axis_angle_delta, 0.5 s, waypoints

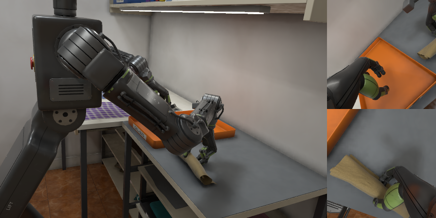R 446 -91 829, -68 -2 -74, 74 -8 -67, 38, tips 14 15 125, 24 68 126, 6 68 126, -10 43 56, -22 42 51. L 432 200 930, 0 1 -100, -99 16 0, 30, tips 15 -24 124, 24 -69 125, 7 -69 125, -10 -40 66, -21 -39 59. Base. Camera -67 -891 1318, 41 86 -30, 91 -41 7

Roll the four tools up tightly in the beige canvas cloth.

right position: 0.3 0.0 0.3; rotation: -0.04 1.00 0.01 6.7; gripper: 2.3; thumb: 0.1 1.6 -0.2; index: -0.1 -0.8 -0.2; middle: 0.0 -0.7 -0.2; ring: 0.0 0.0 0.0; little: 0.0 0.0 0.0
left position: 0.0 0.0 0.0; gripper: 3.1; thumb: 0.0 0.0 0.0; index: 0.0 -0.1 0.0; ring: 0.0 0.0 0.0; little: 0.0 0.0 0.0
base: 0.0 0.0 0.0
